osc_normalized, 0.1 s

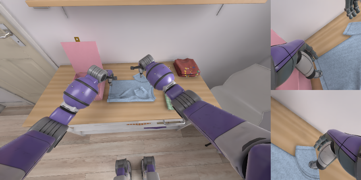R 669 -93 796, 4 -1 -100, 100 -3 4, 45, tips 15 17 124, 21 77 125, 4 77 126, -12 77 122. L 598 129 802, 4 -1 -100, -100 5 -4, 37, tips 15 -20 124, 21 -73 125, 4 -73 125, -12 -74 122. Base. Head -5 55. Camera 156 -6 1308, 57 -5 -82, -9 -100 0

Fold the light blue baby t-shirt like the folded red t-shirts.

[0.027, 0.008, -0.025, 0.001, -0.002, -0.011, 0.07, 0.000, 0.000, 0.000, 0.000, 0.000, 0.000, 0.000, 0.000, 0.000, 0.000, 0.000, 0.000, 0.044, 0.004, -0.029, 0.000, 0.000, 0.000, 0.21, 0.000, 0.000, 0.000, 0.000, 0.000, 0.000, 0.000, 0.000, 0.000, 0.000, 0.000, 0.000, 0.000, 0.000, 0.000, 0.000, 0.000]
